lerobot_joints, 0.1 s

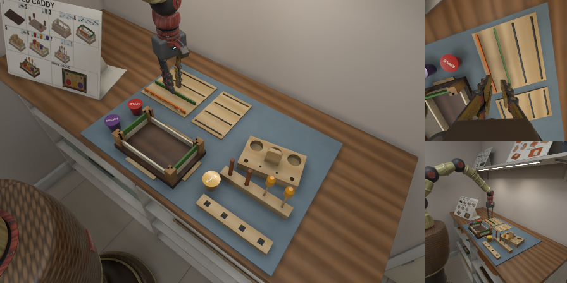R joints -30 29 29 74 0 47 -69, 598 333 107, 0 -1 -100, 99 17 -1, 21. Torso joints 312. Base. Camera 358 -326 695, 32 52 -79, 87 -49 3
{"j1.pos": -30.4, "j2.pos": 29.4, "j3.pos": 29.1, "j4.pos": 74.3, "j5.pos": -0.2, "j6.pos": 47.2, "j7.pos": -69.1, "grip.pos": 16, "t1.pos": 311.7, "forward.pos": 0.0, "left.pos": 0.0, "turn_left.pos": 0.0}

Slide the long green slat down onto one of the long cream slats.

{"j1.pos": -32.4, "j2.pos": 34.7, "j3.pos": 27.8, "j4.pos": 69.4, "j5.pos": 0.2, "j6.pos": 47.7, "j7.pos": -78.1, "grip.pos": 16, "t1.pos": 311.7, "forward.pos": 0.2, "left.pos": 0.0, "turn_left.pos": 0.0}
